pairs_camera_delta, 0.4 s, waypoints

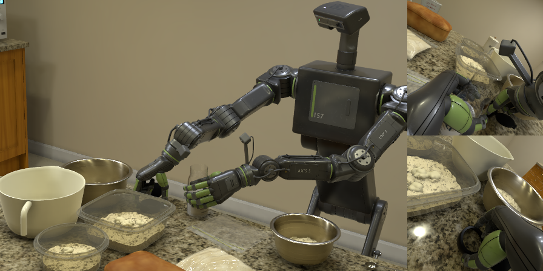R -154 194 1823, -4 99 16, -99 -2 -13, 36, tips 15 10 125, 15 79 126, 6 44 74, -10 40 66, -21 39 60. L -38 147 1792, -89 21 41, 35 -27 90, 32, tips 17 -16 123, 21 -62 124, 4 -66 125, -12 -72 121, -28 -75 109. Camera 1694, 6 -95 -31

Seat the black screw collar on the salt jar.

R: position x=+10 y=-50 z=-16 rotation rx=-0.2 ry=-0.1 rz=-0.1 grip=-18 thumb thumb_x=+4 thumb_y=+47 thumb_z=-14 index index_x=+6 index_y=-44 index_z=-16 middle middle_x=+0 middle_y=+0 middle_z=-5 ring ring_x=+0 ring_y=+0 ring_z=-5 little little_x=+2 little_y=+0 little_z=-5 | L: position x=+6 y=-5 z=+9 grip=-14 thumb thumb_x=+2 thumb_y=-37 thumb_z=-10 index index_x=-1 index_y=+20 index_z=-7 middle middle_x=+0 middle_y=+12 middle_z=-5 ring ring_x=+1 ring_y=+7 ring_z=-2 little little_x=+1 little_y=+3 little_z=+0
